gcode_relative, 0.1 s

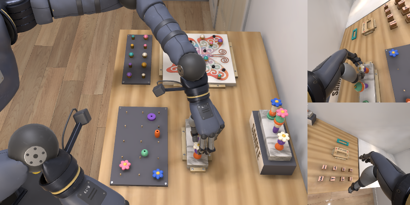R 588 -186 243, 0 0 -100, 100 0 0, 96, tips 15 -12 123, 21 106 124, 4 106 125, -13 107 122, -28 104 102. L 648 181 69, 0 0 -100, -75 66 0, 25, tips 16 -25 124, 24 -65 126, 6 -65 126, -10 -42 57, -22 -41 52. Camera 782 -425 890, -28 62 -73, 91 41 0

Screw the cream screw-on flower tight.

T2 G91 G1 X0.0 Y0.0 Z0.0 A0.0 B0.1 C6.0 S28.4
T2 M100 (thumb) 0.2 1.4 0.1
T2 M100 (index) 0.2 -1.6 0.2
T2 M100 (middle) 0.0 -1.4 0.2
